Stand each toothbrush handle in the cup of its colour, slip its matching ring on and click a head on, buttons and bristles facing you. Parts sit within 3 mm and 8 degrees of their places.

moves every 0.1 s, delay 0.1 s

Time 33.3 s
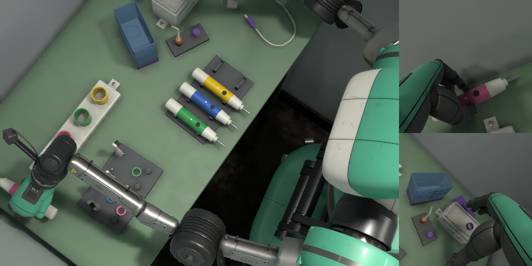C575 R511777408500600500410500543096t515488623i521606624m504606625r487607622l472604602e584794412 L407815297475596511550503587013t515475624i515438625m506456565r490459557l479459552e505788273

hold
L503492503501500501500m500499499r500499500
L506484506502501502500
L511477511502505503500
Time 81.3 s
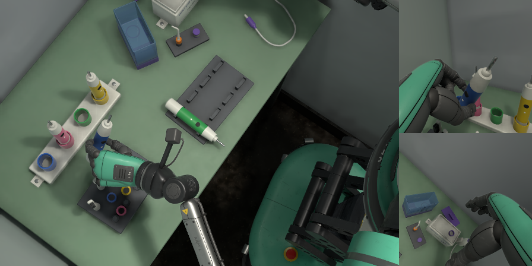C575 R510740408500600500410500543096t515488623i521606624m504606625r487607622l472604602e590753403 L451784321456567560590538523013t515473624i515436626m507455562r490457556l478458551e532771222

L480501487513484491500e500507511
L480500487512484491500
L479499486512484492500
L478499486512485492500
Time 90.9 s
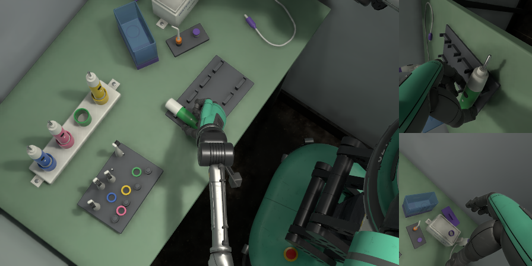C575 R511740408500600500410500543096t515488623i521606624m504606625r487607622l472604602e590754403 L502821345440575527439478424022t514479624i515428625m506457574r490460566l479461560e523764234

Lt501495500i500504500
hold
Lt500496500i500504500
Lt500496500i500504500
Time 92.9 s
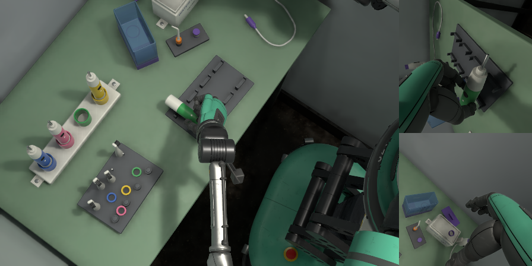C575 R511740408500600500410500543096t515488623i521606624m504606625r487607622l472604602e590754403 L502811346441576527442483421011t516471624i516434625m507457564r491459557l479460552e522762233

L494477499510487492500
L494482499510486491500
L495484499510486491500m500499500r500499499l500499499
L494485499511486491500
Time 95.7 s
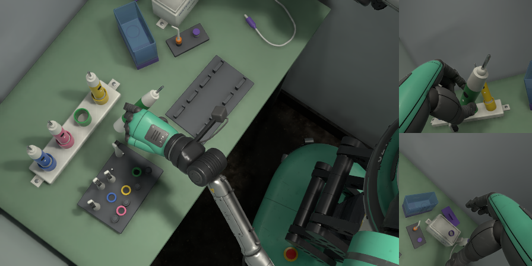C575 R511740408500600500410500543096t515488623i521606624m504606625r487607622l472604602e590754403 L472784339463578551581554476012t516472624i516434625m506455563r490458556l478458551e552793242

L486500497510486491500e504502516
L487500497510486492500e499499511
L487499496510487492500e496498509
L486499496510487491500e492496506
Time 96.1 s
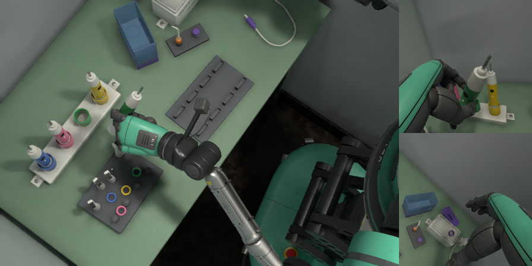C575 R511740408500600500410500543096t515488623i521606624m504606625r487607622l472604602e590754403 L466785338462575555590544501012t515472624i516434625m506455563r490458556l478458551e554794249

L486499497511486492500e487494504
L487500497510486492500e486493502
L487500496510486491500e489494506
L486498496510486491500e489493508
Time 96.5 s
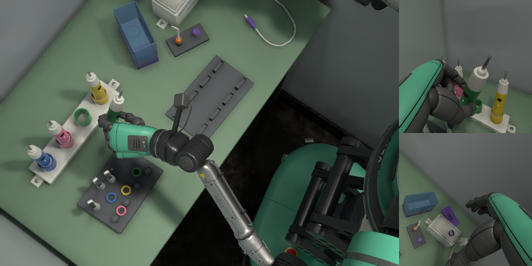C575 R511740408500600500410500543096t515488623i521606624m504606625r487607622l472604602e590754403 L459785337460571559592530526012t515472624i516434625m506455563r490458556l478458551e549792251

L487499497510486491500e490493509
L486499497510486491500e488492508
L484500497510487492500e485489505
L480503497509488493500e483487504
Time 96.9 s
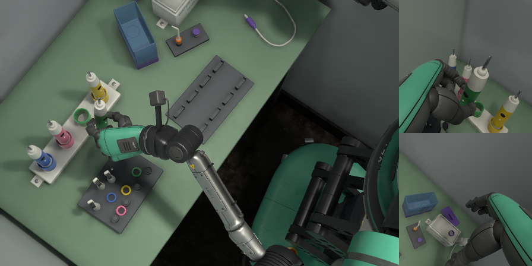C575 R511740408500600500410500543096t515488623i521606624m504606625r487607622l472604602e590754403 L453784335457567561587512548012t515472624i516434625m506455563r490458556l478458551e545789255

L478505498508490493500e483486505
L484508502505494496500e486489503
L491508504e493494502
L497505503e498498502
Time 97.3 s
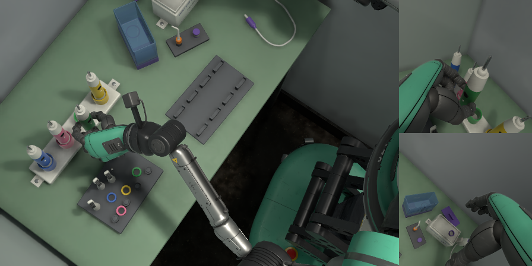C575 R510740408500600500410500543096t515488623i521606624m504606625r487607622l472604602e590754403 L445788335454564562581501559012t515472624i516434625m506455563r490458556l478458551e538784257

L500501501500500500500e499499501
hold
hold
hold
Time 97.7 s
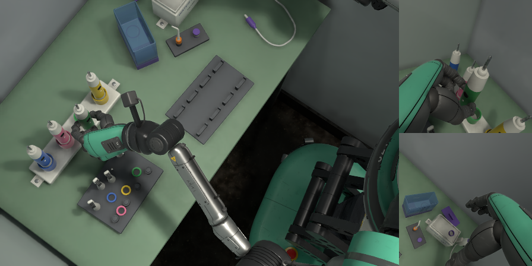C575 R511740408500600500410500543096t515488623i521606624m504606625r487607622l472604602e590754403 L444788336454564562581501559012t515472624i516434625m506455563r490458556l478458551e537783257

hold
L496504506
L491509512500501500500
L488513518500502499500e490488511
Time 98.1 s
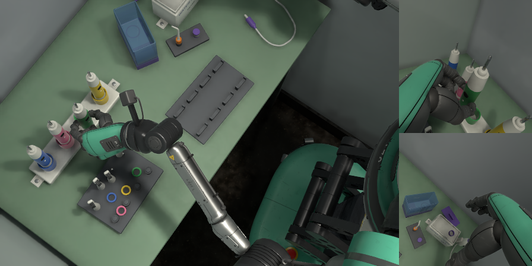C575 R511740408500600500410500543096t515488623i521606624m504606625r487607622l472604602e590754403 L443790338454564562581501559012t515472624i516434625m506455563r490458556l478458551e537783258

L486515519t503487497i501512497r500499500e487485511
L487512516501501500500
L491510512
L495506507500501500500
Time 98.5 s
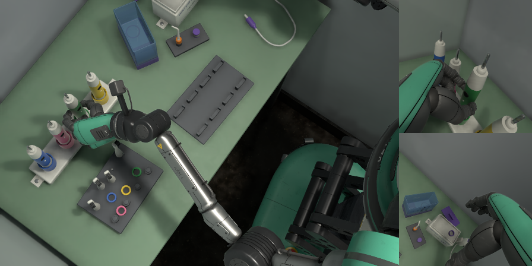C575 R510740408500600500410500543096t515488623i521606624m504606625r487607622l472604602e590754403 L437796345456564563582499557012t516471624i515434625m506455563r490457556l478458551e533778264

L499505502
L501505500
L501508499t500487496
L500510500
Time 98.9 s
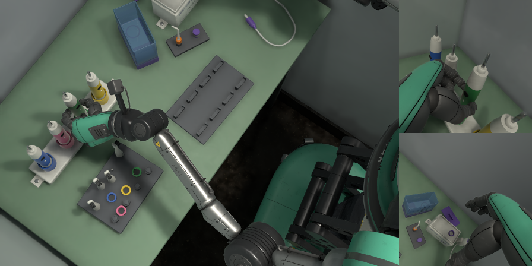C575 R511740408500600500410500543096t515488623i521606624m504606625r487607622l472604602e590754403 L436800346457564563582500557012t516471624i515434625m507455563r490457556l478458551e533777266

L501511500
L501510500
L501509499
L500507499
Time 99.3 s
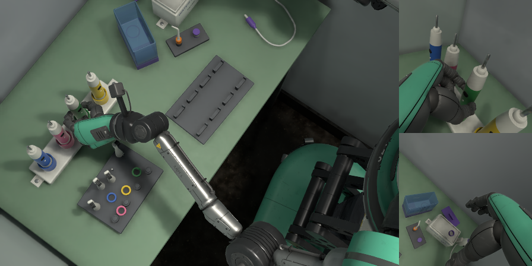C575 R511740408500600500410500543096t515488623i521606624m504606625r487607622l472604602e590754403 L436804346457564563582499557012t515471624i515434625m507455563r490457556l478458551e534778266

L500504500
hold
hold
hold
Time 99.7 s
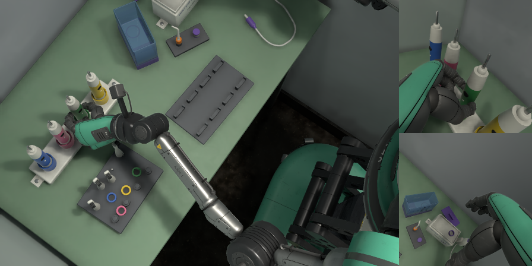C575 R511740408500600500410500543096t515488623i521606624m504606625r487607622l472604602e590754403 L436805346457564563582500557012t516471624i515434625m507455563r490457556l478458551e534778266

Lt500494499i501507499
L500500499t499500500i500501500
Lt500501500i500499500
L500499499t500501500i500498500
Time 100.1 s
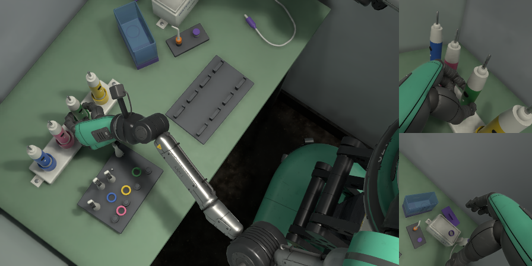C575 R511740408500600500410500543096t515488623i521606624m504606625r487607622l472604602e590754403 L436805346457564563582500557014t515472624i515433625m507455563r490457556l478458551e534778266

L503495496t500501500i500497500
L506490491t500502500i500497500
L511485484499499499500t500503500i500497500
L517483478497498497500t500504500m500501504r500502502l500501501e502506478
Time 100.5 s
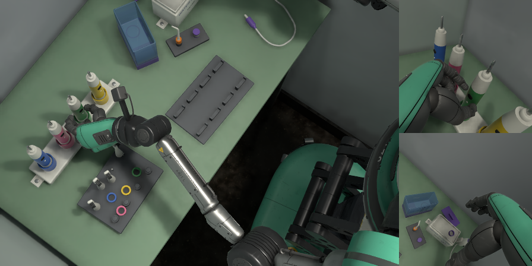C575 R510740408500600500410500543096t515488623i521606624m504606625r487607622l472604602e590754403 L438803343457565563582500557017t515474624i515430625m506455563r490457556l478458551e535779264

L523487475493497493500t500504500m500502507r500503504l501502505e501504480
L525495476489496491500m500502508r500502506l500502504
L517499485492497494500m500500506l501502504
Lm500500504r500500502l500501504
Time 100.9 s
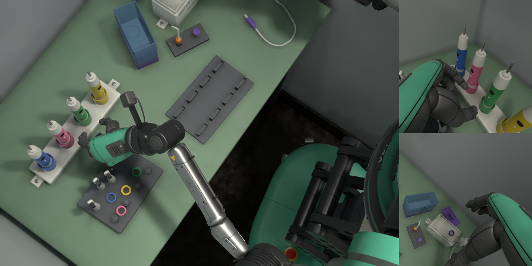C575 R511740408500600500410500543096t515488623i521606624m504606625r487607622l472604602e590754403 L448799333460575553579499561021t515478624i515428625m507457570r490460561l478460555e536782256

R500500500 Lr500500502l501501504
Lm500500502r500500502l500500503
Lr500500502
Lr500500502
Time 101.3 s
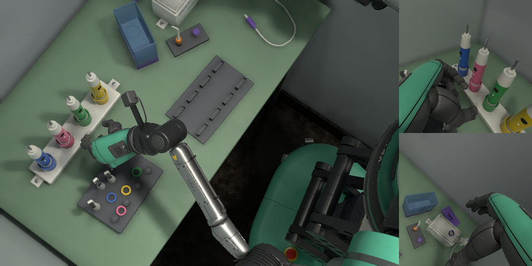C575 R511740408500600500410500543096t515488623i521606624m504606625r487607622l472604602e590754403 L448799333461576552579499561021t515478624i515428625m507457574r490460564l478461559e536782255

Lr500500502
hold
hold
Lt500501500i500498500
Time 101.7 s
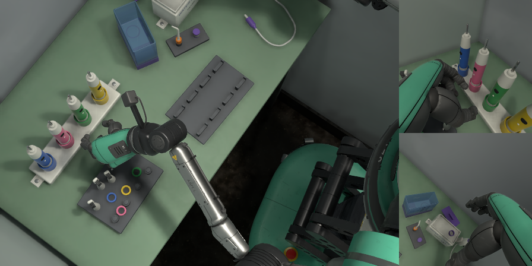C575 R511740408500600500410500543096t515488623i521606624m504606625r487607622l472604602e590754403 L448799333461576552579499561021t515478624i515428625m507457574r490460566l478461559e536782256

Lt499507501i499491501
Lt499519502i499480502
Lt500528500i500472499
Lt501524498i501478497
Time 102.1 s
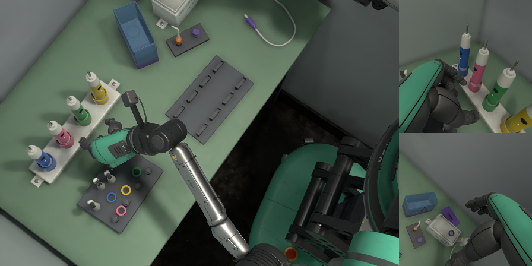C575 R511740408500600500410500543096t515488623i521606624m504606625r487607622l472604602e590754403 L448799333461576552579499561041t514491626i514412628m507457574r490460566l478461559e536782256

Lt501516497i501487497
Lt500508498
hold
hold
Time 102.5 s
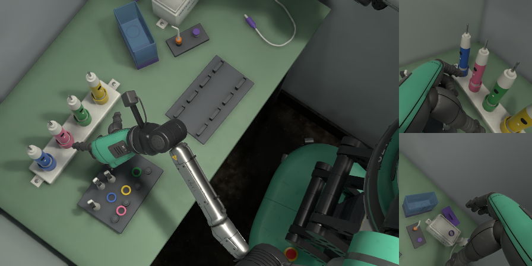C575 R511740408500600500410500543096t515488623i521606624m504606625r487607622l472604602e590754403 L448799333461576552579499561071t515512623i515395624m507457574r490460566l478461559e536782256

hold
hold
hold
hold
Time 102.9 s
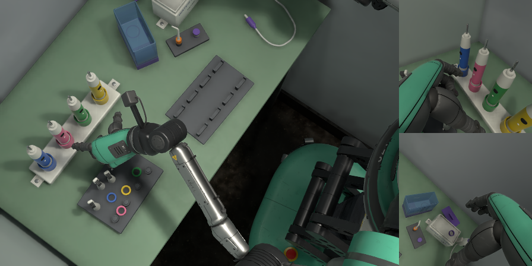C575 R511740408500600500410500543096t515488623i521606624m504606625r487607622l472604602e590754403 L448799333461576552579499561072t515512623i515395624m507457574r490460566l478461559e536782256

L512499490494498495500t500495501i500510501
L523499479488495490500t500490501i500515501
L528499475486494489500t500488501i500515497
L528502475486494489500t500488499i500513489e499500496
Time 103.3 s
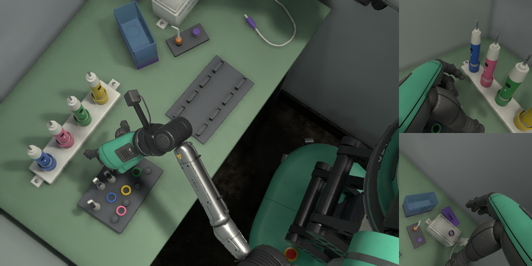C575 R511740408500600500410500543096t515488623i521606624m504606625r487607622l472604602e590754403 L455799327466584542576499565058t515505624i515407625m507457574r490460566l478461559e536782255

L527508477486494488500t500489494i501513483e499500497
L524515479486494488500t500488486i501511486
L518524485486495488500t500489484i501510493
L512532491486495488500t501490488i501505499
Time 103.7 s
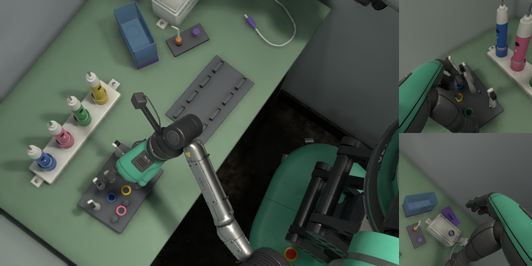C575 R511740408500600500410500543096t515488623i521606624m504606625r487607622l472604602e590754403 L466804316478595521570500572034t516489615i516424608m507457574r490460566l478461559e537783254

L506533496489496491500t501488494i500505500
L503529498493497494500t500499499i500502499
L501522499496498497500t500497499i501506499m500500498r500500498l501500499
L500515500t500498499i500501500m499500500r500500501l501500500
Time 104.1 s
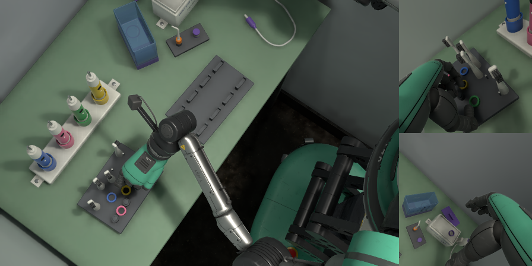C575 R511740408500600500410500543096t515488623i521606624m504606625r487607622l472604602e590754403 L469818314489599507566502575022t516480607i517429607m507457574r490460566l478461559e538783259

L500508500t501496499m500500501r500500501
Lt501497500m500500501l500500501
Lt500499500i500502500r500500499
Lt500499500i500500501r499500500
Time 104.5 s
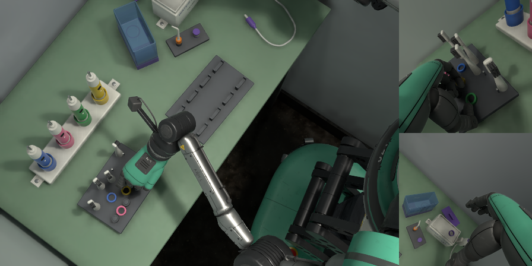C575 R511740408500600500410500543096t515488623i521606624m504606625r487607622l472604602e590754403 L469821314489599506566503575018t517477606i517430608m506457574r490460566l479461559e538783260

L500500499i500499500
L500503499i500499500
L500507499
L500511500r501500500
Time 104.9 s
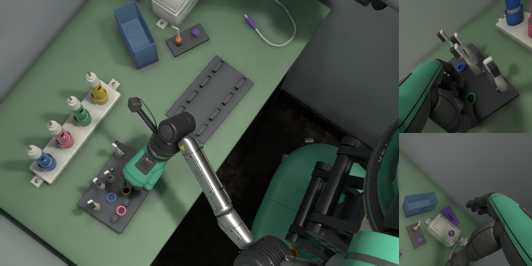C575 R511740408500600500410500543096t515488623i521606624m504606625r487607622l472604602e590754403 L469822314489599506565503576017t517476606i517430608m506457574r489460566l479461560e538784260

L500512500
L501510500
L501508500
hold
